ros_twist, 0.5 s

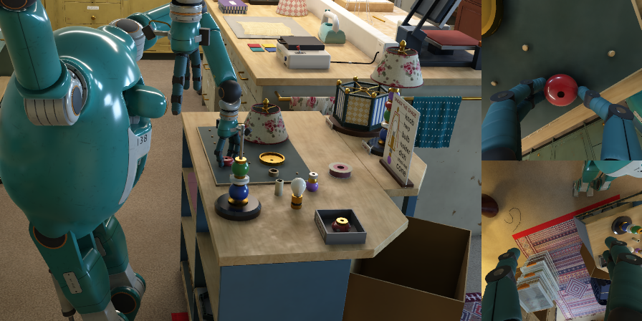R 308 -315 1248, 0 0 -100, 0 100 0, 126, tips 0 -75 146, 12 74 147, -12 74 147. L 314 390 789, 0 0 -100, -39 -92 0, 47, tips 0 33 145, 12 -31 146, -12 -32 147. Base. Camera 533 -1457 1651, -8 90 -42, 99 12 6

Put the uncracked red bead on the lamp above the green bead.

right_twist: {linear: {x: 0.000, y: 0.000, z: 0.000}, angular: {x: 0.00, y: 0.00, z: 0.00}}
right_gripper: {position: 0.126}
right_thumb: {thumb_x: 0.000, thumb_y: 0.000, thumb_z: 0.000}
right_index: {index_x: 0.000, index_y: 0.000, index_z: 0.000}
right_middle: {middle_x: 0.000, middle_y: 0.000, middle_z: 0.000}
left_twist: {linear: {x: 0.001, y: -0.002, z: 0.042}, angular: {x: 0.00, y: 0.00, z: -0.10}}
left_gripper: {position: 0.031}
left_thumb: {thumb_x: 0.000, thumb_y: -0.007, thumb_z: -0.001}
left_index: {index_x: 0.000, index_y: 0.007, index_z: -0.001}
left_middle: {middle_x: 0.000, middle_y: 0.007, middle_z: -0.001}
cmd_vel: {linear: {x: 0.000, y: 0.000}, angular: {z: 0.000}}
